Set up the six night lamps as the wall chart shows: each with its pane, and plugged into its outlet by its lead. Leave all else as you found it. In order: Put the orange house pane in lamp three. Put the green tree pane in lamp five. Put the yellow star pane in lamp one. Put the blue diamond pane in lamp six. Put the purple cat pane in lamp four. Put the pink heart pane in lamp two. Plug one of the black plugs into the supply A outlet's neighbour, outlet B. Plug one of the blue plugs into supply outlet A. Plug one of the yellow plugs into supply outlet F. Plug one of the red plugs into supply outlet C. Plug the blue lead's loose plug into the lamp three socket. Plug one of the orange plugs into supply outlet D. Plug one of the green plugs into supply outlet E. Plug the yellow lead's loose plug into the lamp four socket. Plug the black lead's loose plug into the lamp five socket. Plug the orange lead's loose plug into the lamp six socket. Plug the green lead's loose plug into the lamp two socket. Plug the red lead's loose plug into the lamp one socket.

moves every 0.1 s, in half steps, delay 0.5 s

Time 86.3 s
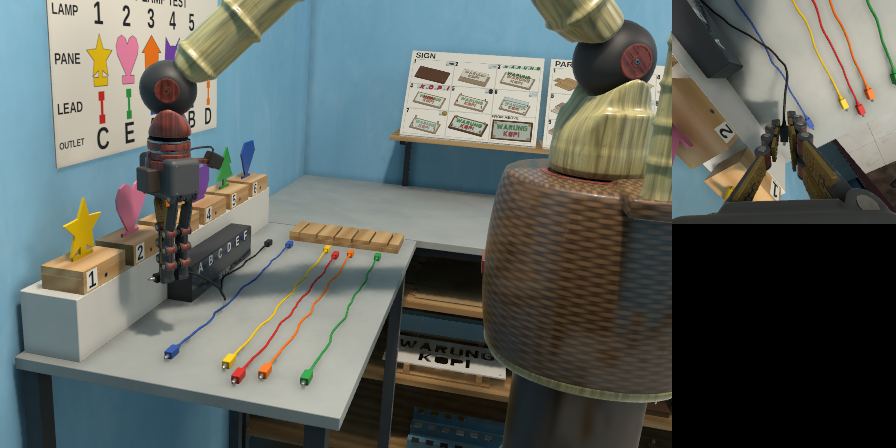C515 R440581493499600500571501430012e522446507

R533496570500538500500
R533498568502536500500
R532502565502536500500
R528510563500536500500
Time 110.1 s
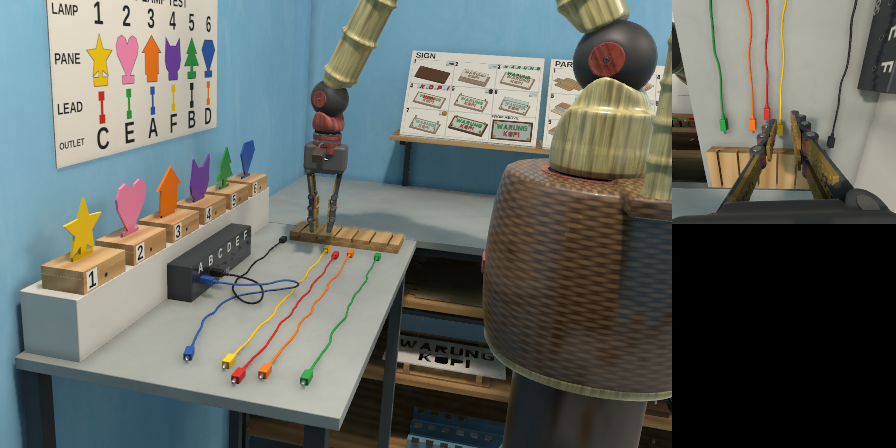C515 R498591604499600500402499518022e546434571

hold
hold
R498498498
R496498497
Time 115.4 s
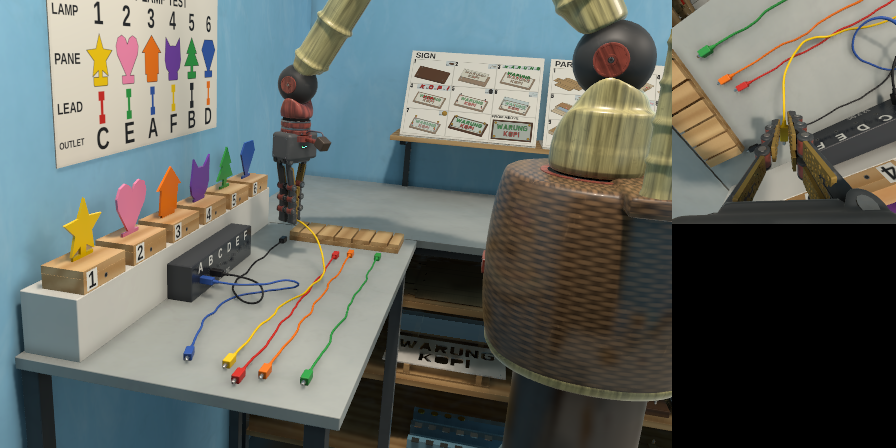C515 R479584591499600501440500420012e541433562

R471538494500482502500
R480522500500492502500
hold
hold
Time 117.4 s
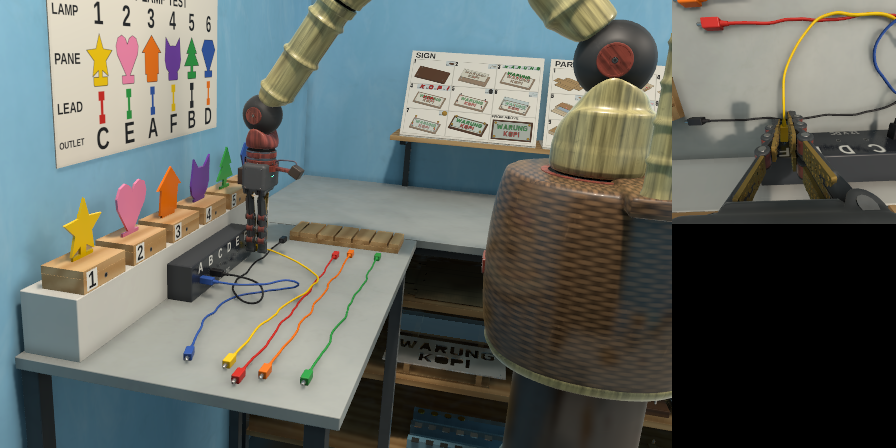C515 R463599586499600500476500403012e527451560

R489496502
R494496501
R500496500
R502496500
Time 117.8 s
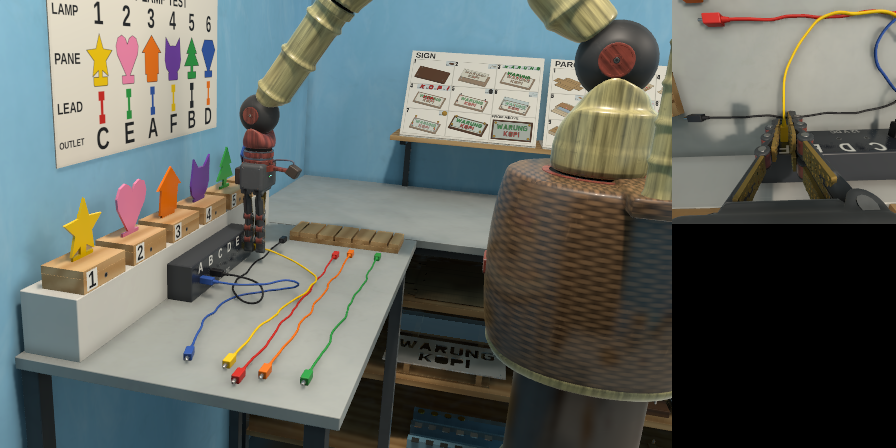C515 R462599586500600500477500403012e526452560

R504496501
hold
hold
R502496498500502500514
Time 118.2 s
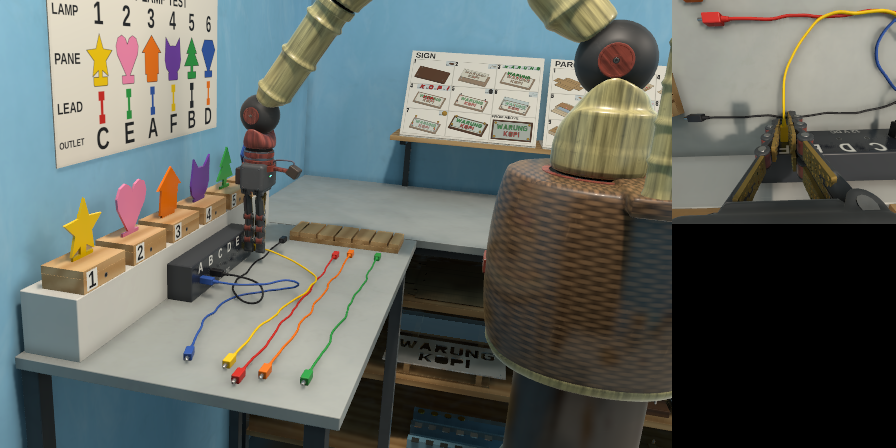C515 R462599586499600501477501403012e527452560

R502496498500502500510
hold
hold
hold
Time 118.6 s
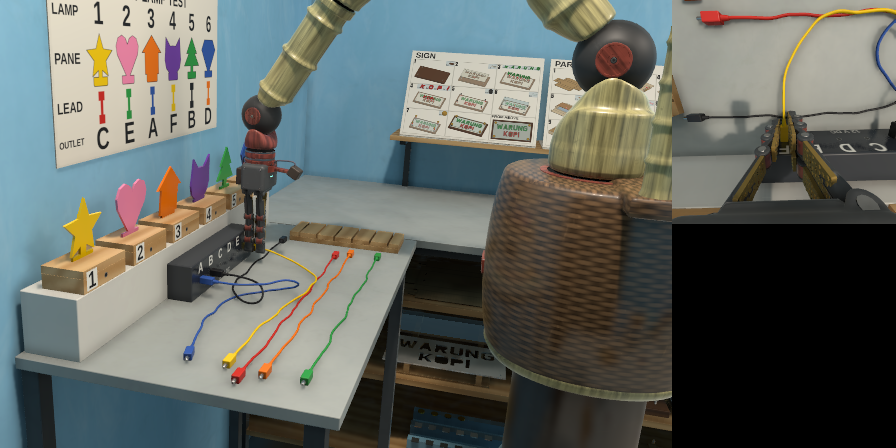C515 R462599586498600501477501403012e527451560

hold
hold
hold
hold
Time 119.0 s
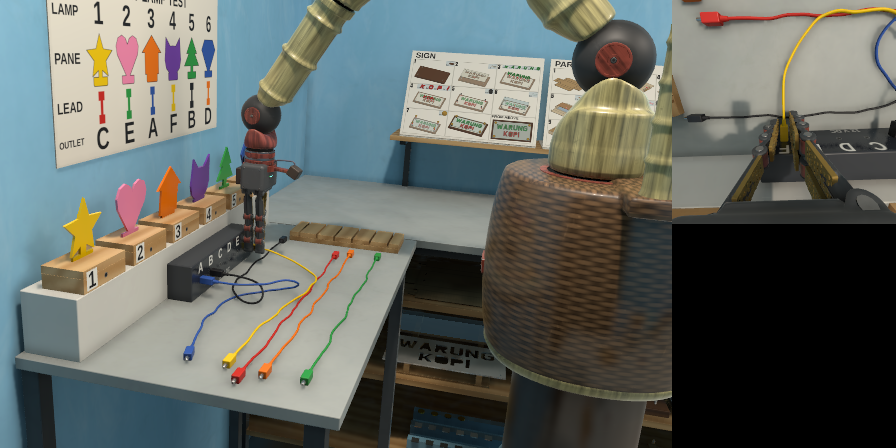C515 R462599586499600501477501403021e527451560

hold
hold
hold
R504496501
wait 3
R510470500500504502500
R520444502500512502500
R529442506500524502500
R537462509500534500500
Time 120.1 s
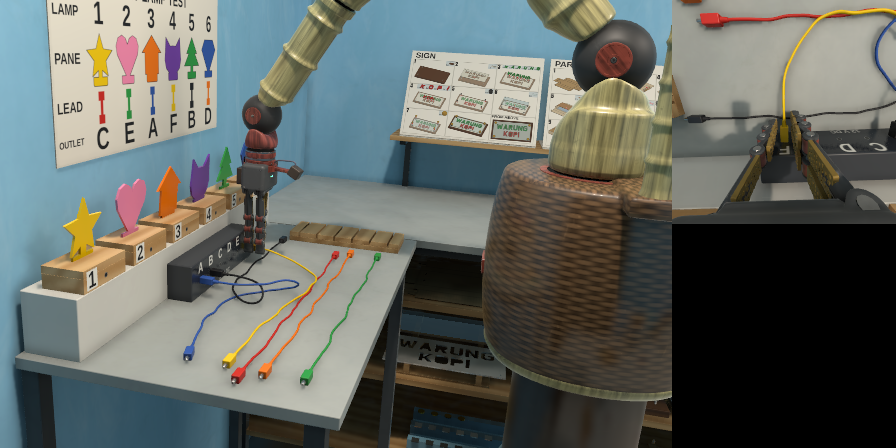C515 R462599586499600501476501403022e527450560

R538478512498540498500
R536484513498540498500
R540492512498540498500
R543492511500540500500
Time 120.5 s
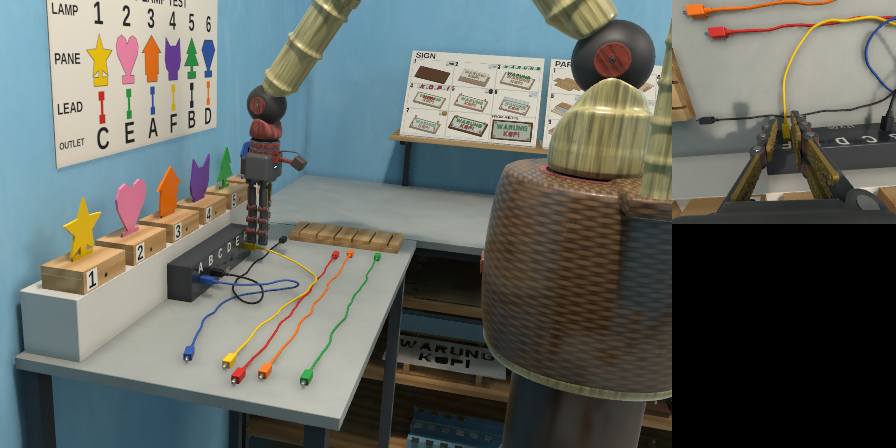C515 R465592587497600501471500404022e530445559

R547494511500540500500
R544494513500540500500
R545496511500540498500
R543498511500540498500
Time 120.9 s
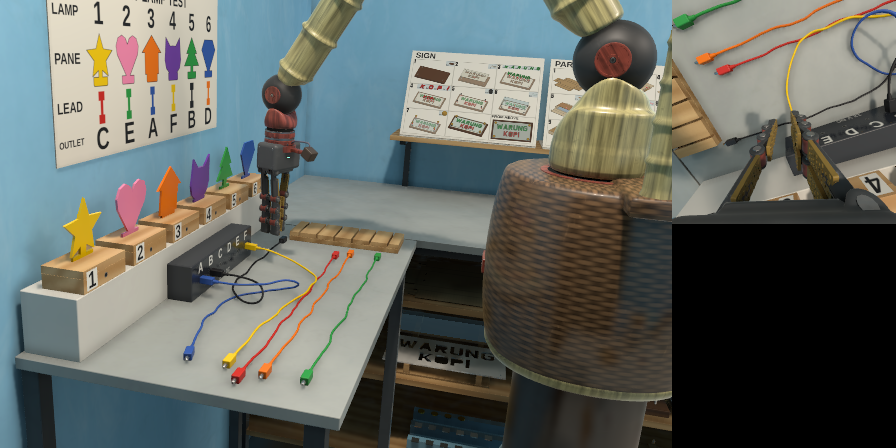C515 R472589589498600501445500416022e535439560

R542498512500540500500
R542498512500540500500
R542498512500540500500
R543502511500540500500
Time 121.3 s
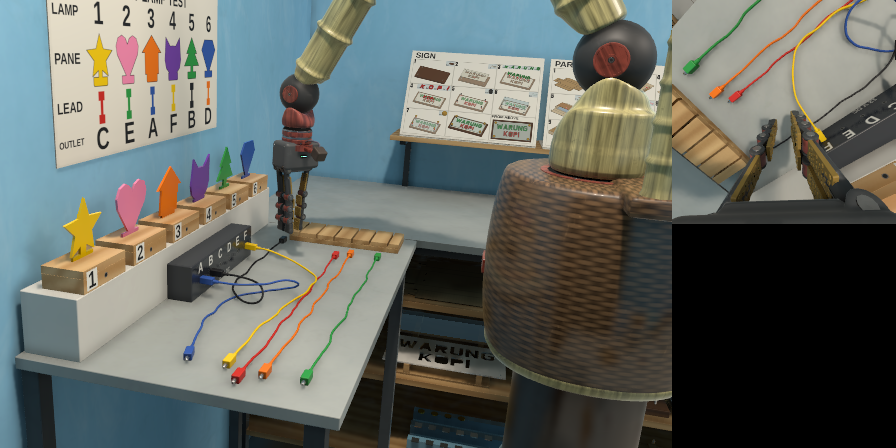C515 R482588591498600501423499436022e539435562

R541504510500540500500
R541506510500540500500
R541510510500540500500
R539512510500538500500
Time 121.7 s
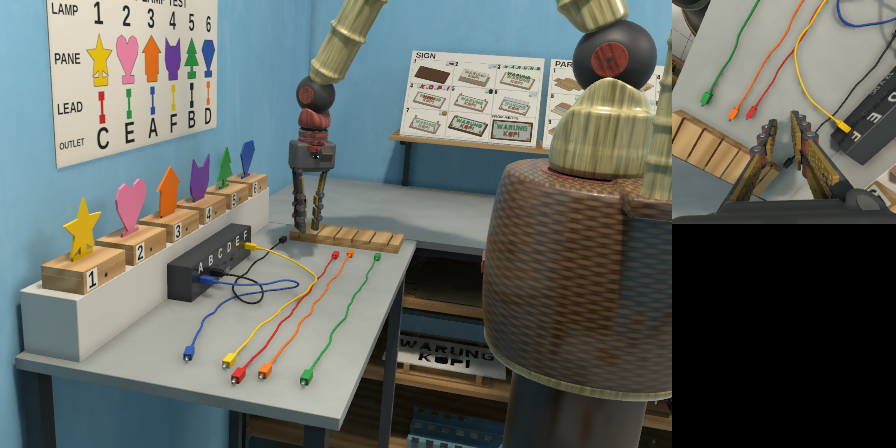C515 R490588594499600501408499462022e543433564

R533512509500534500500
R526510505500528500500
R516506501500516500500
hold
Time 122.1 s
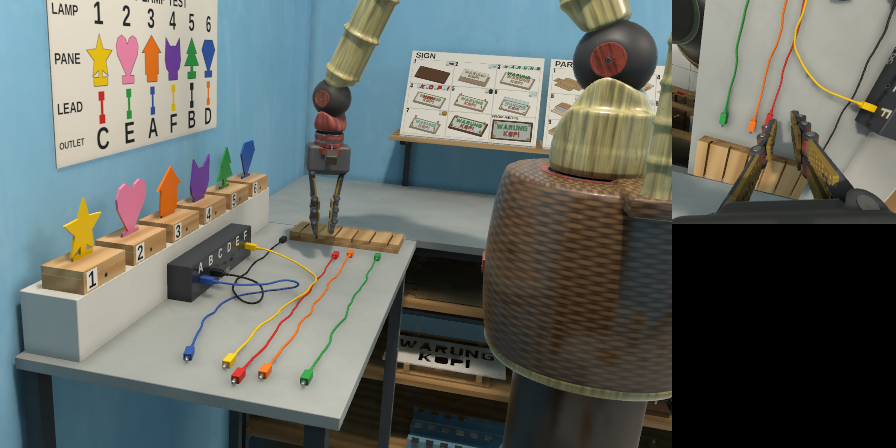C515 R499590596499600501400499490022e547432566

hold
hold
hold
R500510498500512498500
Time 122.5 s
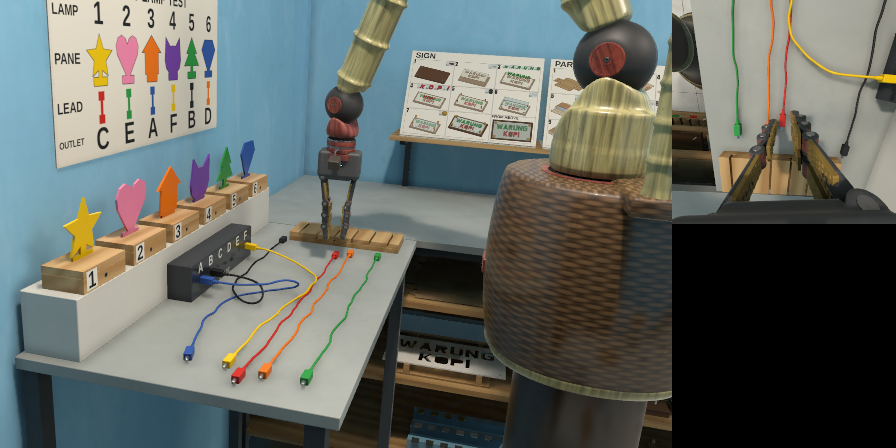C515 R505593598499600501401499513022e548432569

R500526498498522498500
R501544496498522500500
R498552498500516502500
R502546498500508500500
R500530498
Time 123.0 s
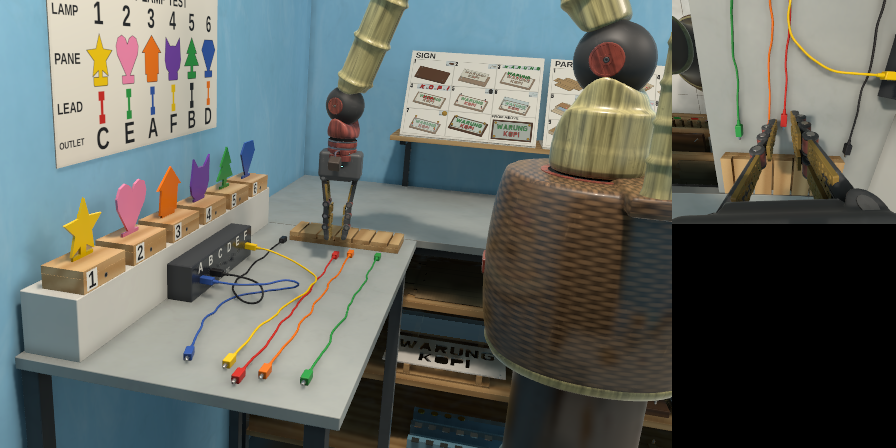C515 R505594598499600501402499517022e548433569

R502512498
hold
R503502496500500500478
hold
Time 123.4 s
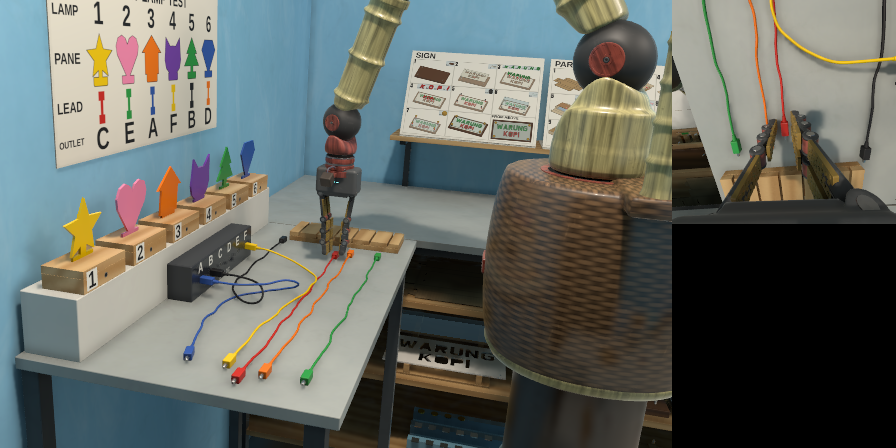C515 R505603597500600500404500529022e545439571

R502502498500500500500
hold
hold
hold
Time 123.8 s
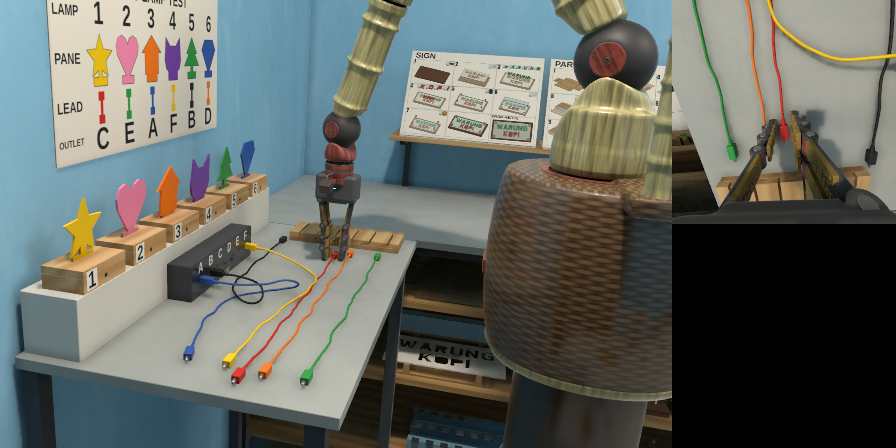C515 R505606598500600500404500529022e543443572

hold
hold
hold
hold
R501474496500494500500
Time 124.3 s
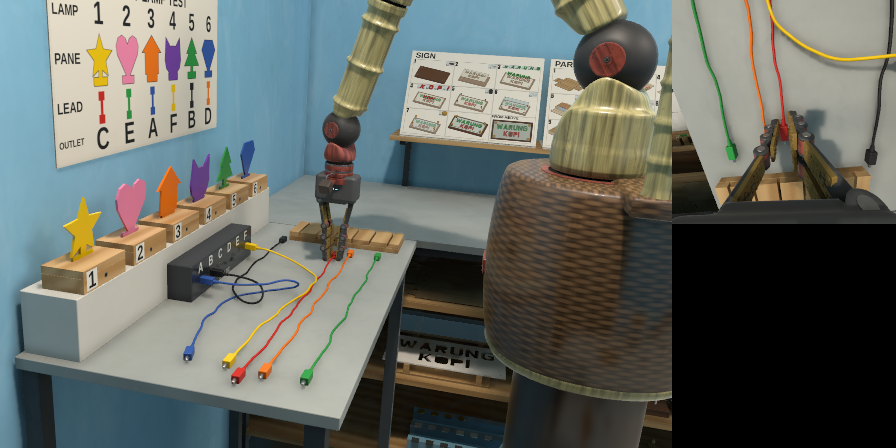C515 R504606598500600500404500529013e543443572

R499446494500486500500
R493426493500476500500
R492426488500466500500
R489432484500462498500
R485442481500462498500
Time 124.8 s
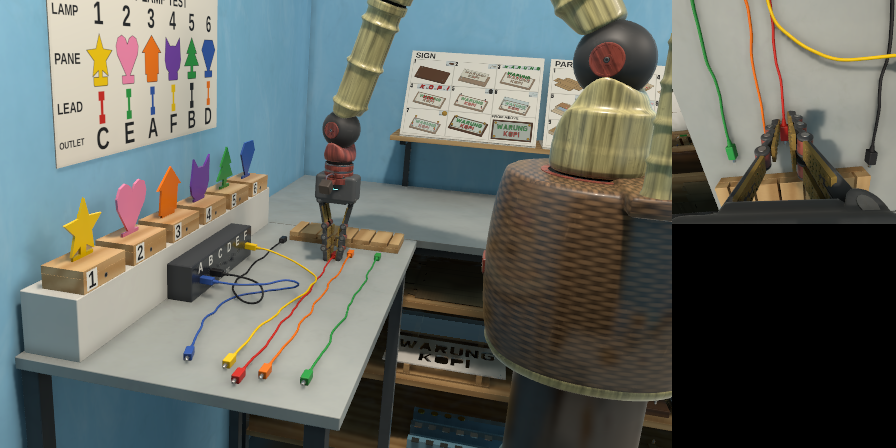C515 R504606598500600500404500529012e543443572

R481452474500462498500
R474462468500462500500
R467474461500462500500
R462484456500462500500
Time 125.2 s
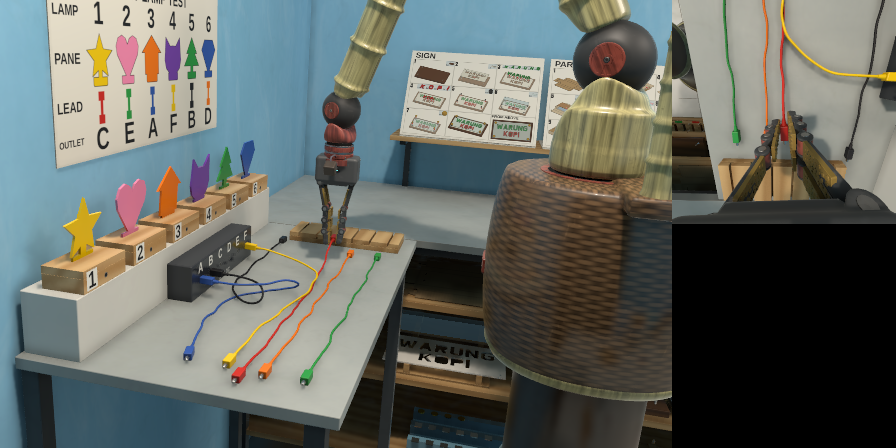C515 R503592596499600501400499509012e548431567

R459490451500462500500
R457494449498464500500
R456496446498464502500
R456498446500462502500
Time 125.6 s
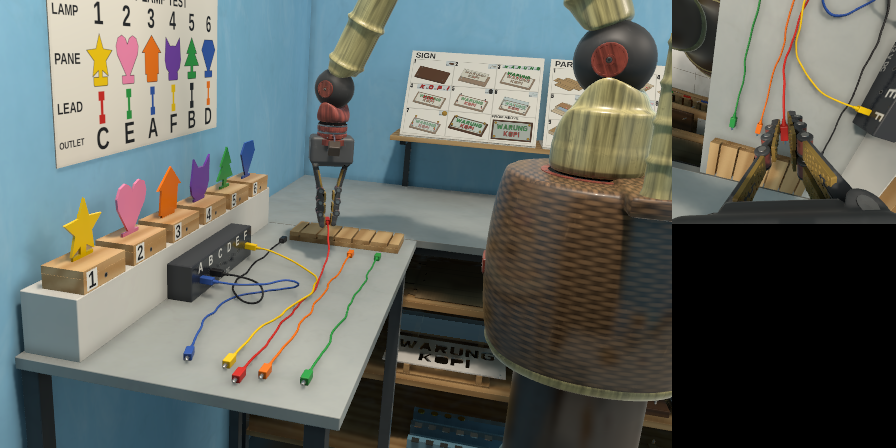C515 R498583590500600501402500482012e548426561

R455496448500462502500
R457496449500462500500
R455498448500462500500
R457502449500462502500
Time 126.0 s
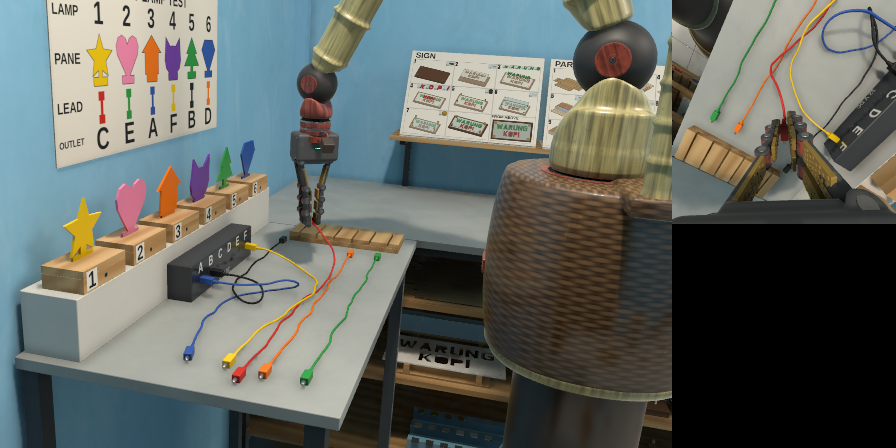C515 R490582581500600502409501459012e545427556

R458506453500464502500
R464512456498464502500
R465522460498462502500
R468534465500462502500
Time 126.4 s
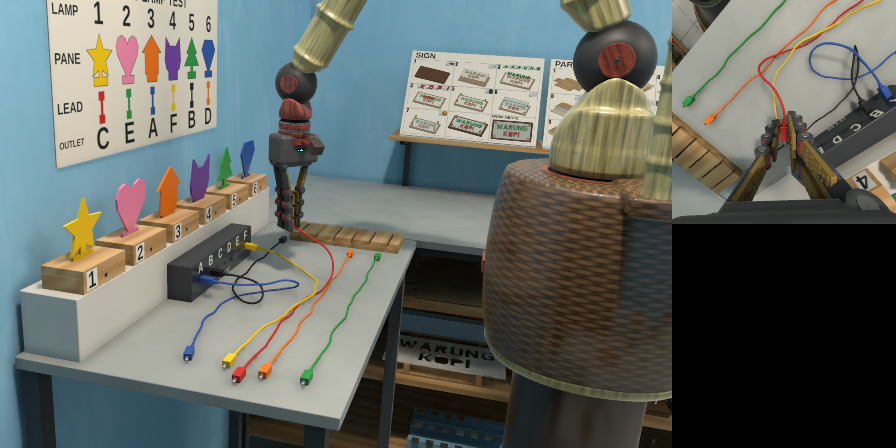C515 R480582570500600502424501435012e540429549

R472544468500462502500
R473548472500464502500
R473548482500474502500
R471540492500484502500
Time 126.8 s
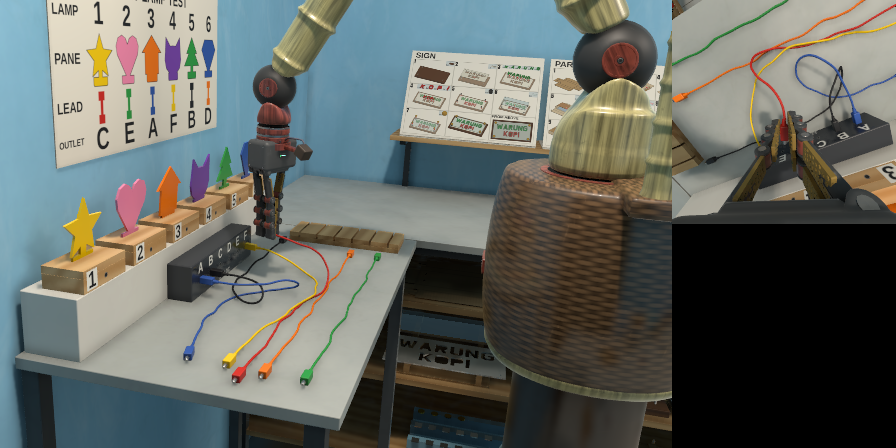C515 R470584560499600502444501417012e535432544

R482522500500492502500
hold
R504496501
hold
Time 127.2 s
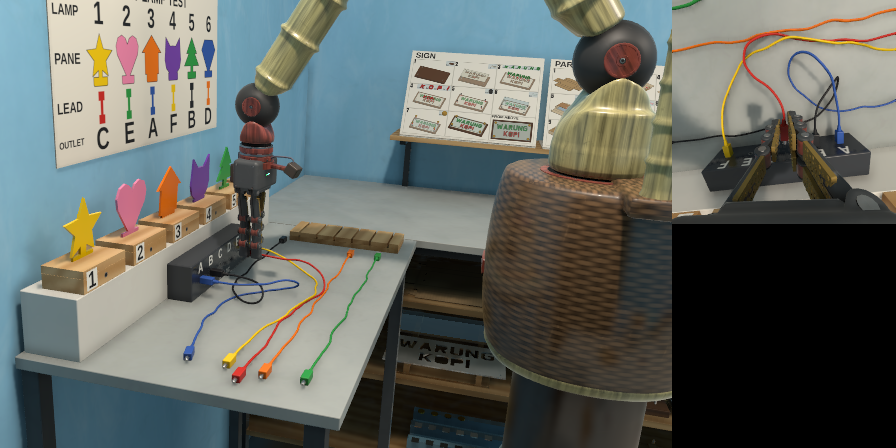C515 R463593553499600501469501405012e528441540

hold
hold
hold
hold
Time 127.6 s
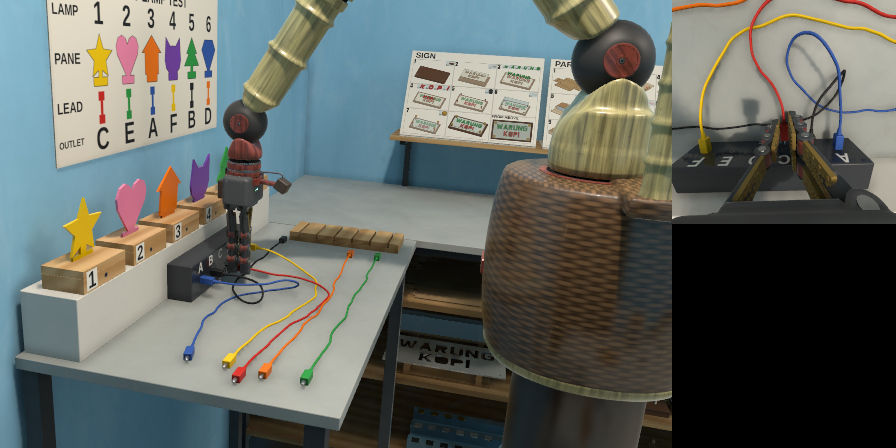C515 R459599552498600501477501403012e525447540

R504496503
hold
hold
R502496502
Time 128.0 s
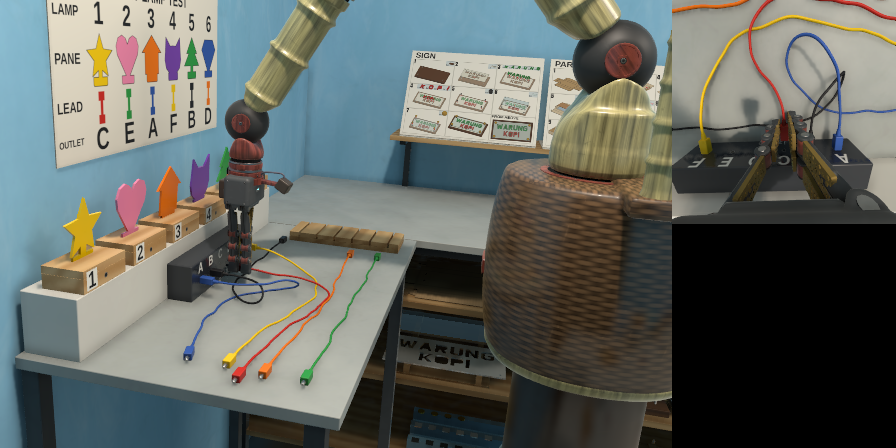C515 R459599552498600501477501403012e524447540

hold
hold
R497496504
R491496506
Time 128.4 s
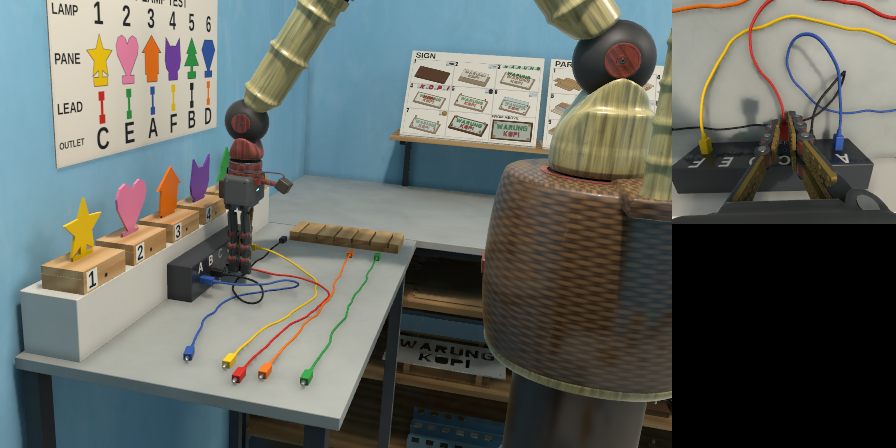C515 R459599552498600501477501403012e524447540

R487498506
R487498506
R487496504
R489496504
R487496506
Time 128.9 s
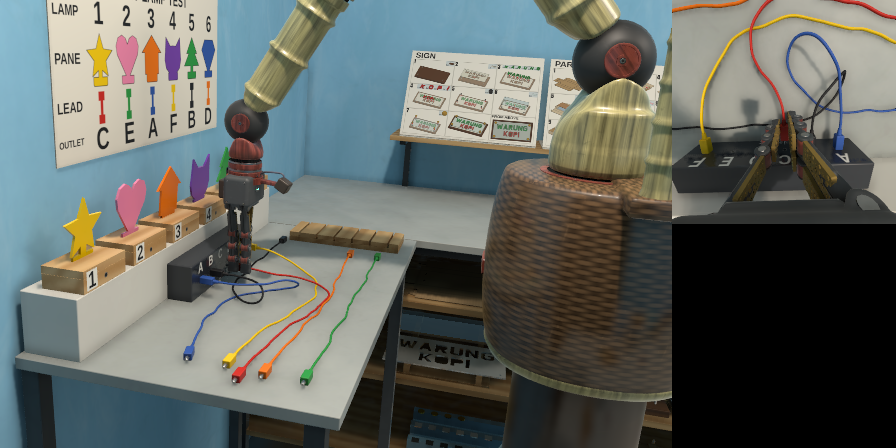C515 R459599552498600501477501403012e524447540

R482496507
R480496508
R478496508
hold
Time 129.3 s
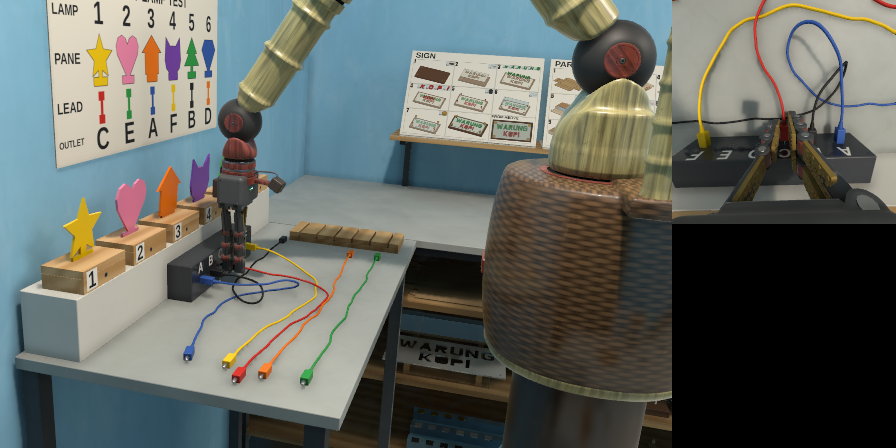C515 R455599553499600501477501403012e523449541

hold
R491496504
R495496503
R500496502
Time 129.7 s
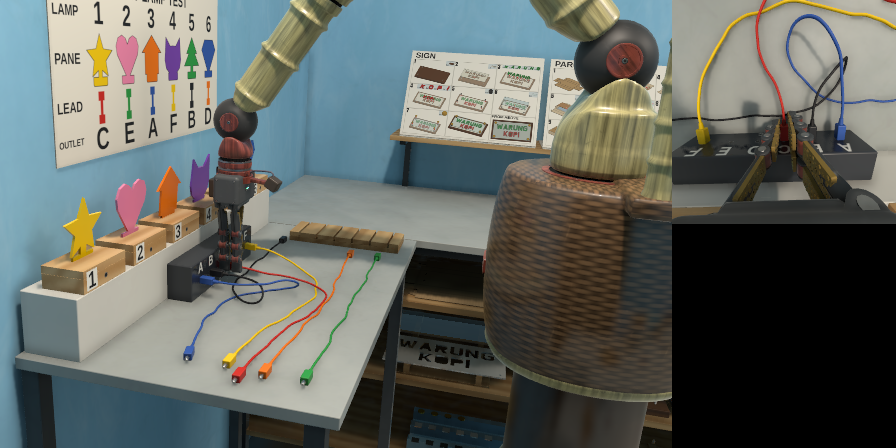C515 R454599554499600501477501403012e522451541

R504496503
R506496501
hold
hold
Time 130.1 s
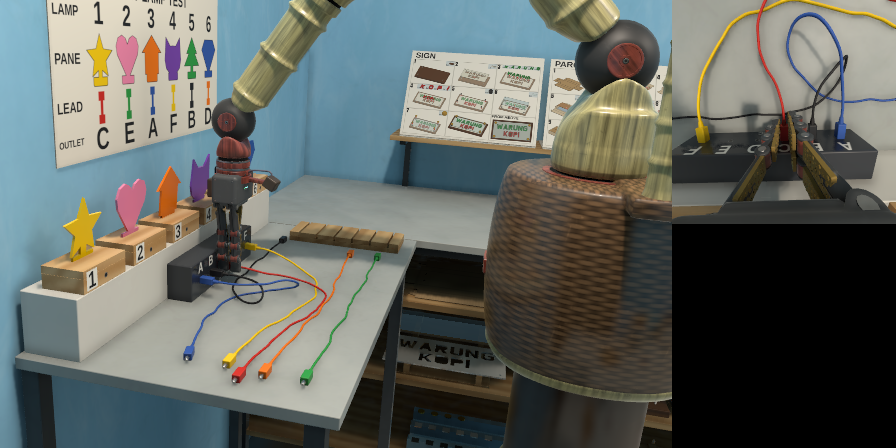C515 R454599554500600501477501403012e522451541

hold
R504496503500500500514
R504496503500500500510
hold
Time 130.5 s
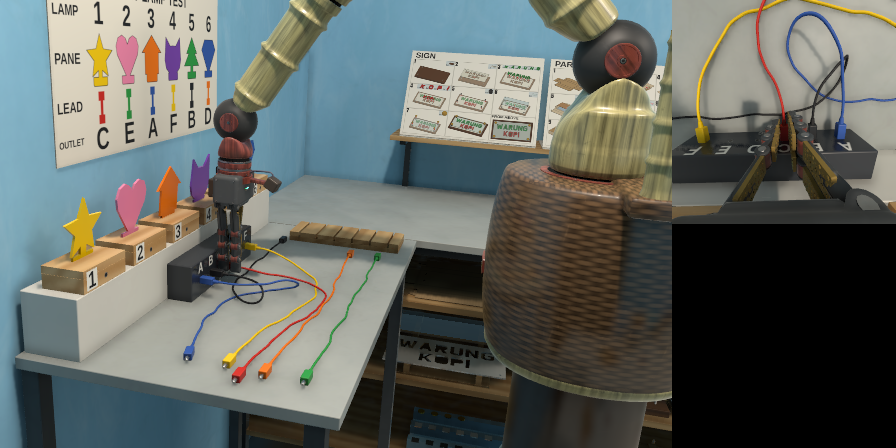C515 R454599554498600501477501403012e522450541

hold
hold
R502496500
hold
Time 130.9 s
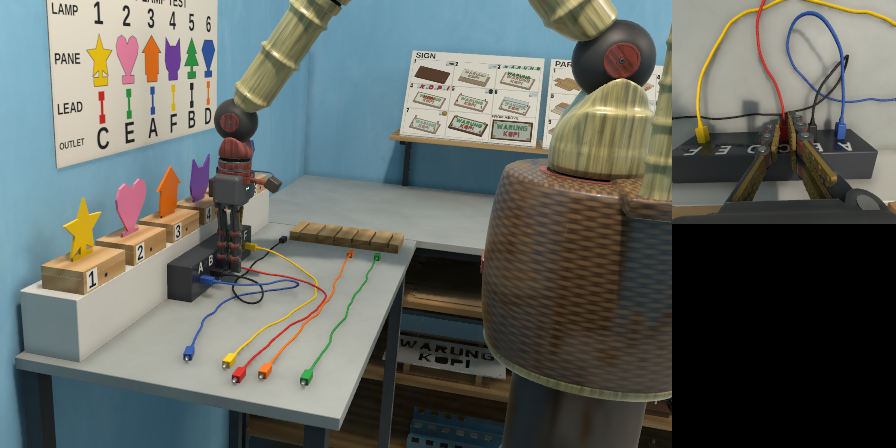C515 R454599554498600501477501403013e523450541

hold
R505468495500496500500
R509442487500490500500
R505440473500480502500
R504462458498468500500
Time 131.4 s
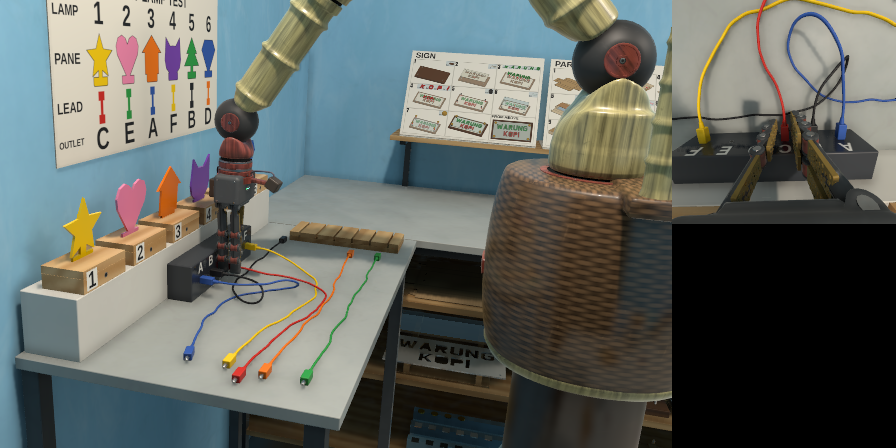C515 R454599554498600501477501403022e523450541

R498478449498462498500
R496486446500462498500
R499492445500464500500
R501494445500462500500
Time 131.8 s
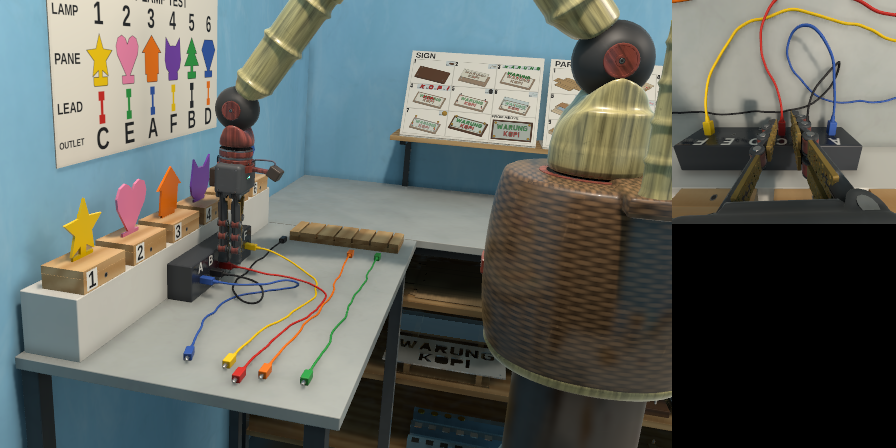C515 R455592552498600501482501402022e525445540

R501494445500462500500
R501494445500462500500
R501496445498462500500
R499496445498462500500
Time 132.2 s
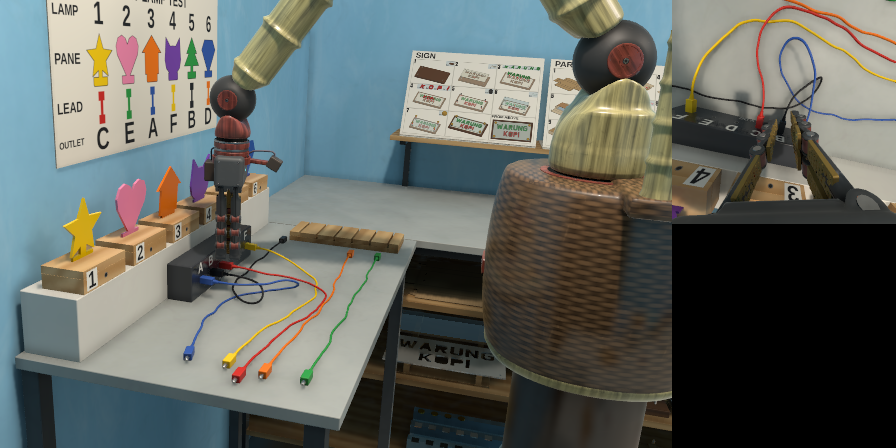C515 R454588541498600501509501400022e526441534

R499496445500464500500
R501496445500462500500
R501498445500462500500
R501498445498462500500
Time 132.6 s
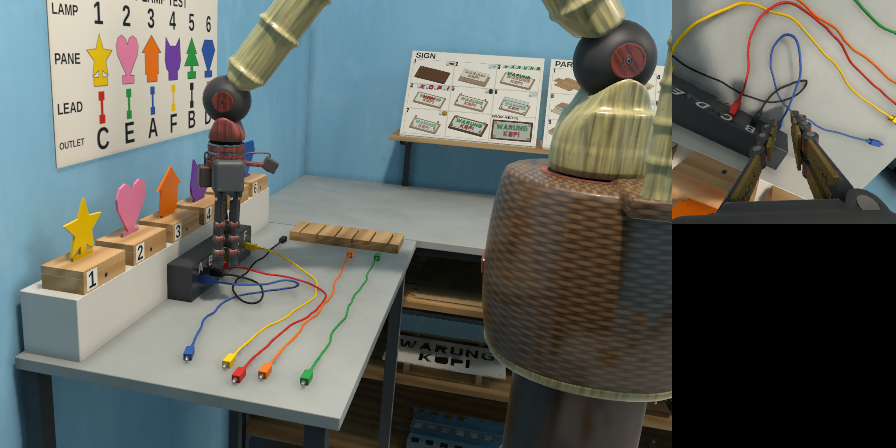C515 R453588527499600501539501408022e526441526

R501498443498462500500
R499496445500462502500
R499494445500464502500
R499494445500464500500
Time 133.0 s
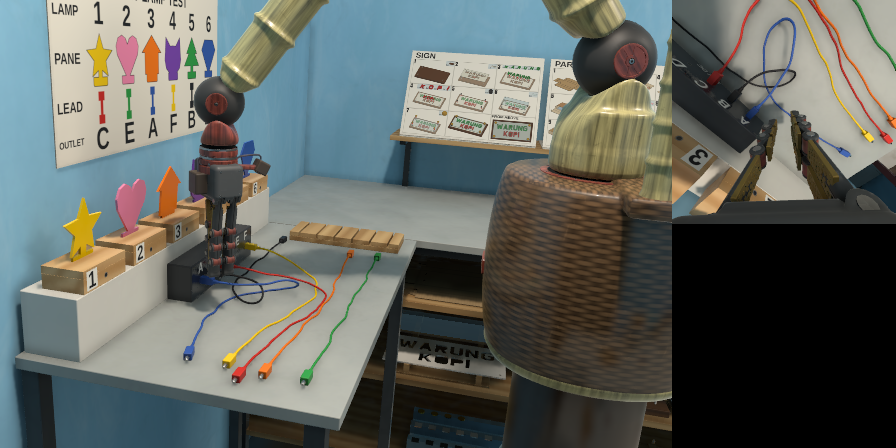C515 R452588517499600501560501420022e525441520

R501496445500462500500
R499500445500462500500
R500502447498462500500
R500504447498462500500
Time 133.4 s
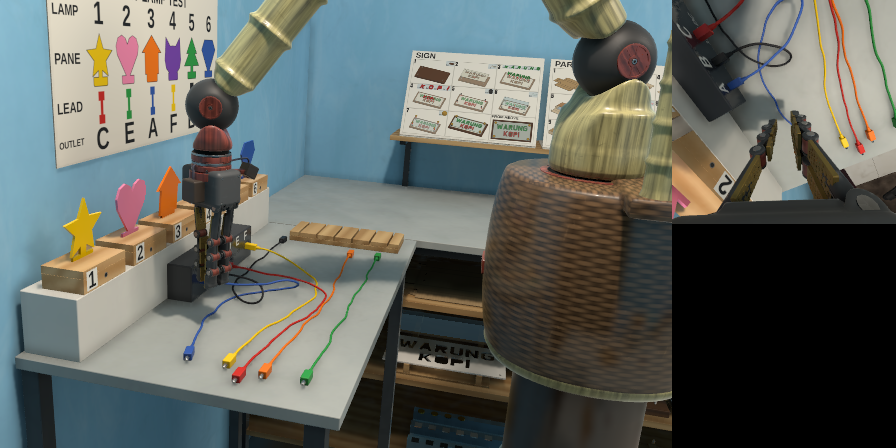C515 R452588504498600500580502440022e525442514

R500508449500462502500
R500512451500464502500
R500514459500468502500
R500512467498474500500
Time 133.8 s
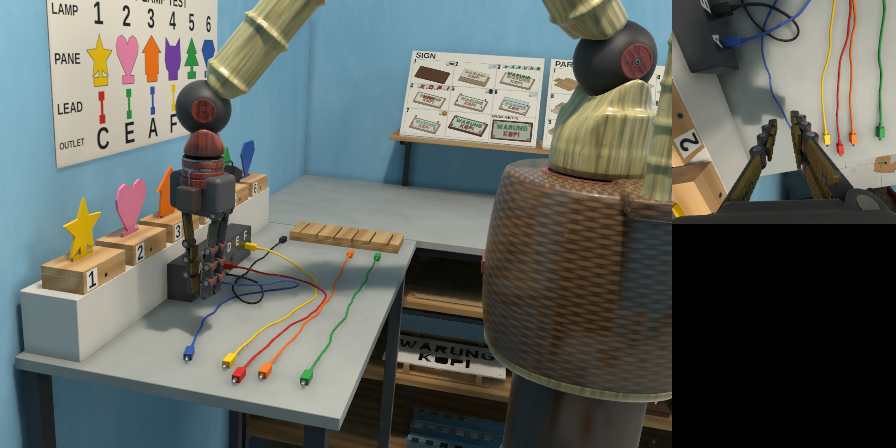C515 R451588491499600500594501467022e525445505

R502506482498486500500
R503500496
R504496503500500502500
hold
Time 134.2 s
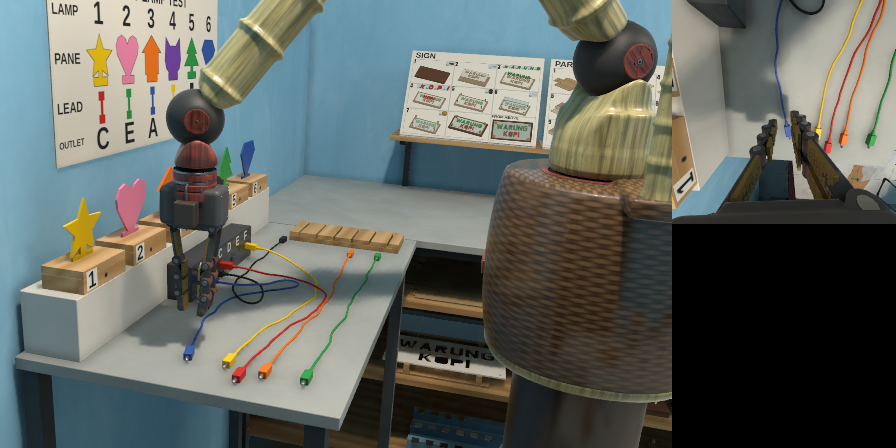C515 R450591482499600500600502490022e524447501

hold
R504520493500496500500
R505544485500492500500
R509554487
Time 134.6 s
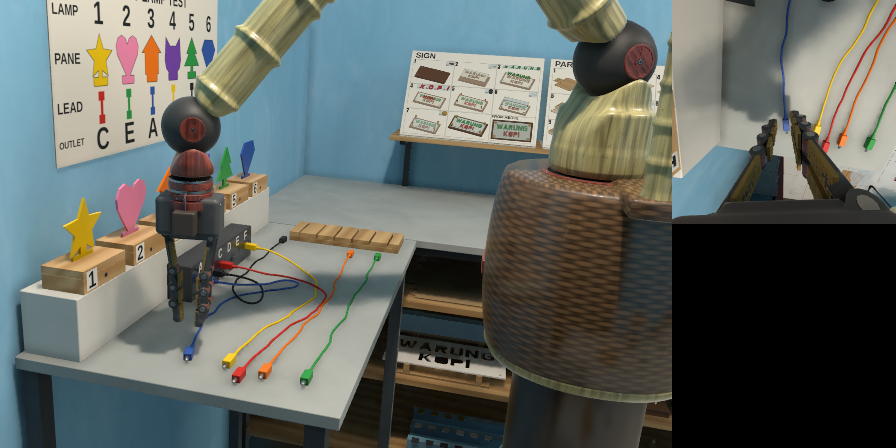C515 R450593478499600500600501499022e524450498

R503544495
R504532503
R503520505
R504508503
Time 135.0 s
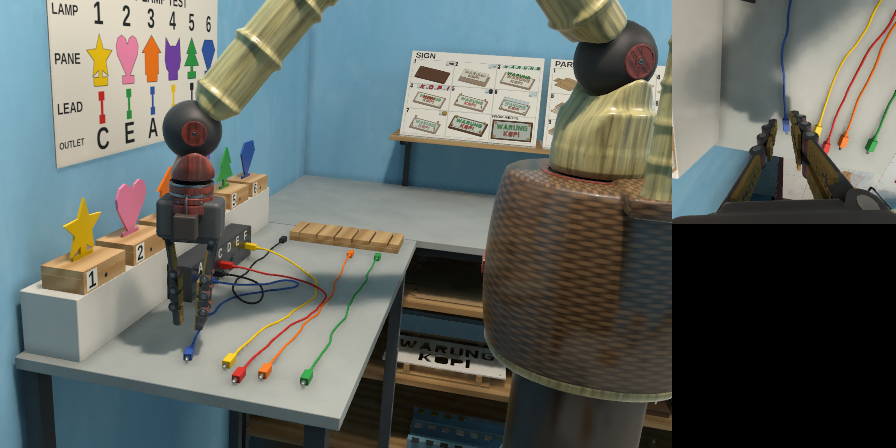C515 R450596477498600500600502501022e523451498

R502502500500498500478
hold
hold
hold
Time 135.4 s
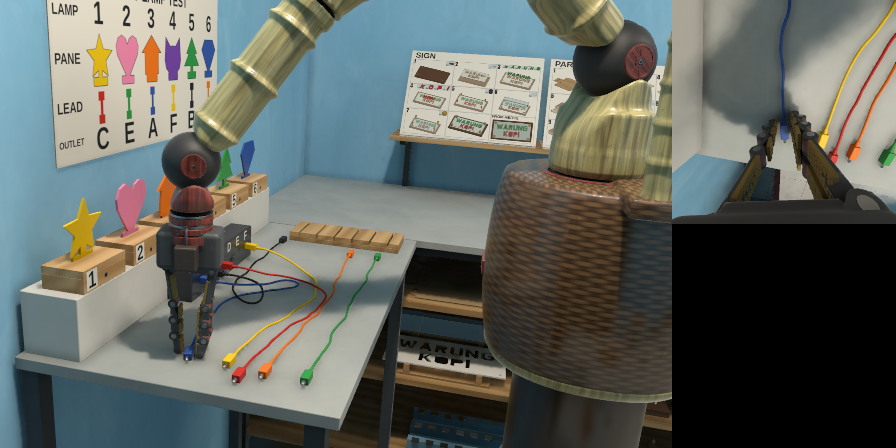C515 R450605476499600500600501503022e521459496

hold
hold
R502500502
hold
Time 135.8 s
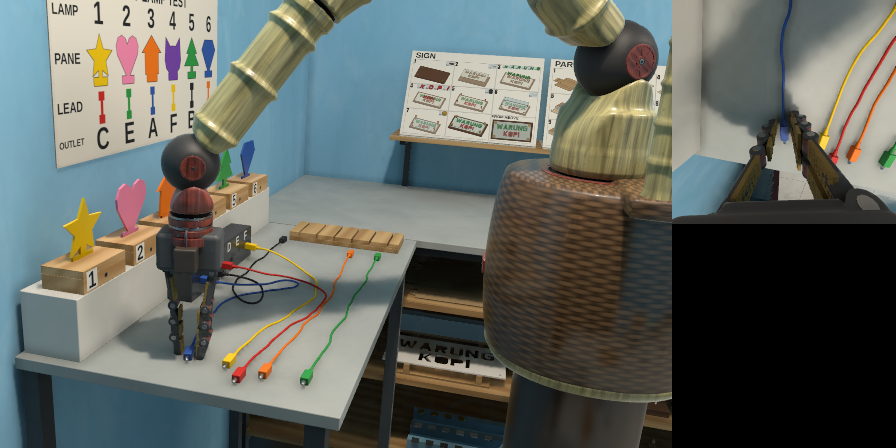C515 R450606476499600500600501504022e520460496

hold
hold
R501476506500508502500
R502450513500516502500
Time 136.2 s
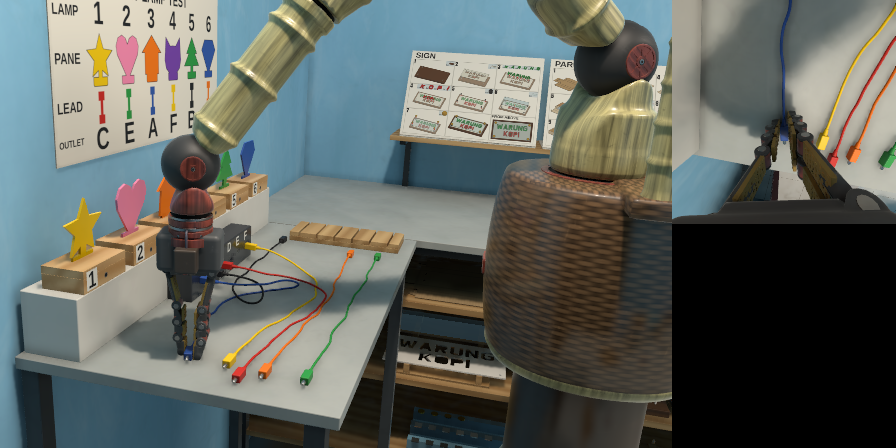C515 R450606476499600500600501504012e520460496

R502436523500526502500
R504440531500534498500
R501446535498538498500
R499446535500538498500
R499448535500540500500
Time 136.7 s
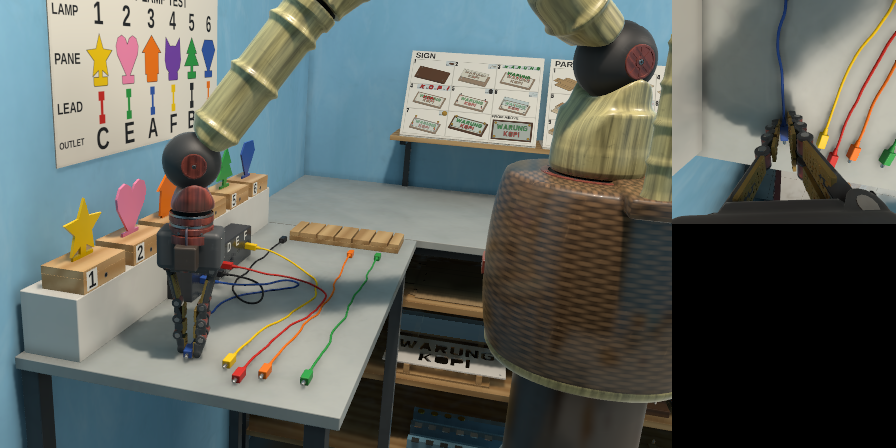C515 R450604476498600500600502500012e521459496

R501448535500540500500
R501452537500538500500
R500456541500538498500
R499466545500538498500
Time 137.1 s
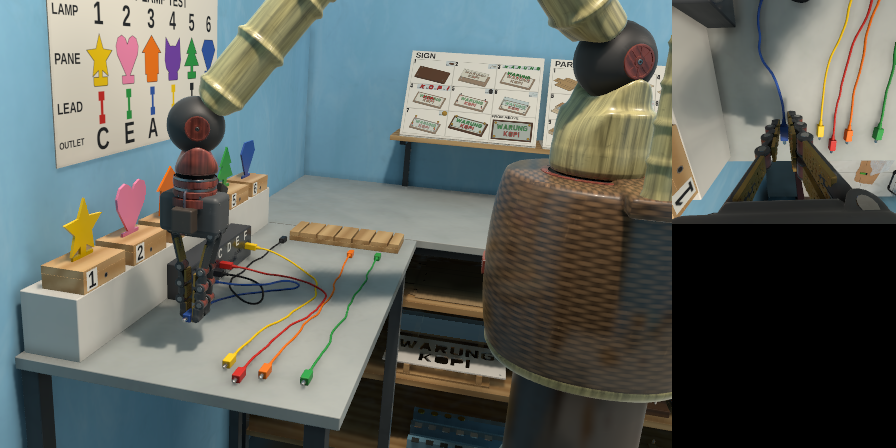C515 R450592483498600499597502476012e524449500

R497470548500540500500
R498478551500540500500
R500480553500538500500
R501488555500538500500
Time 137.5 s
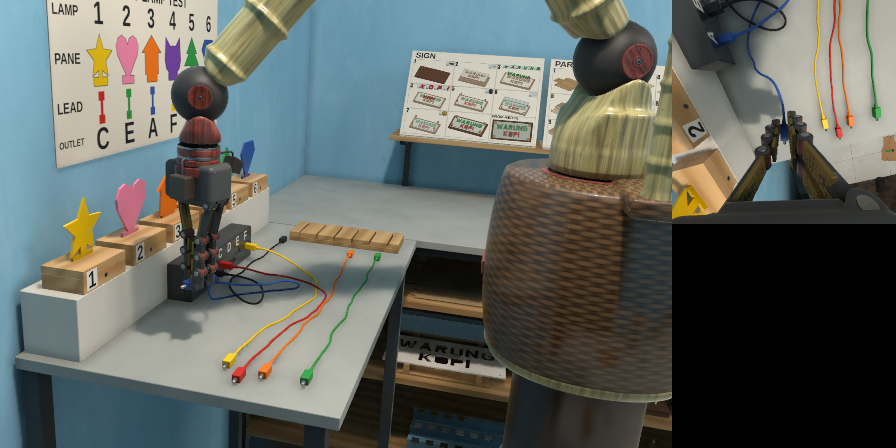C515 R450581491498600500584501446012e527440506

R499492559500538500500
R498496561500538500500
R498496563500540500500
R498496561502540500500
